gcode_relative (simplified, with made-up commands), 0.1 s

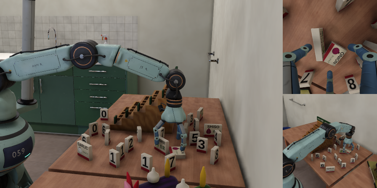R 628 240 872, -1 0 -100, 90 43 -1, 106, tips 0 -61 147, 53 30 147, -53 30 147. Base. Camera 975 -801 1333, -41 88 -24, 91 42 0

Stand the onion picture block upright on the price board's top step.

G91 G1 X-0.2 Y0.3 Z-7.1 A0.0 B0.0 C0.0 S106.0
